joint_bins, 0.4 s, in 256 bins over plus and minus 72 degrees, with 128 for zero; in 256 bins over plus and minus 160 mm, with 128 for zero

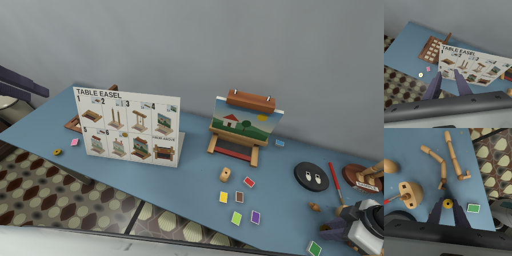R joints 68 96 -113 123 64 -52 170, 233 -432 16, 0 0 -100, -72 70 0, 30. L joints 23 65 21 119 73 -114 36, 421 451 361, 48 0 -88, 26 -96 14, 40. Torso joints 384. Base. Camera 146 7 608, 63 6 -78, 9 -100 0

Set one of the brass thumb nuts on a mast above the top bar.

131 136 136 135 135 118 122 0 128 128 128 128 128 128 128 80 128 128 128 128
